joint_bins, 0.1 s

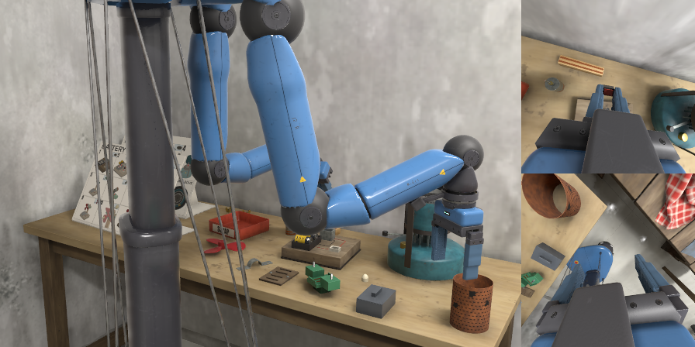R joints 12 5 110 0 -115 -12, 444 -293 210, 0 0 -100, 0 -100 0, 94. L joints 24 -9 108 -6 -59 20, 481 411 171, 56 34 -76, 63 -76 13, 20. Torso joints 845. Base. Camera -276 -1233 666, 30 92 -24, 95 -31 0

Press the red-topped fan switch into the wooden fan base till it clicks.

128 128 128 128 128 128 255 115 129 127 124 113 142 0 128 128 128 128
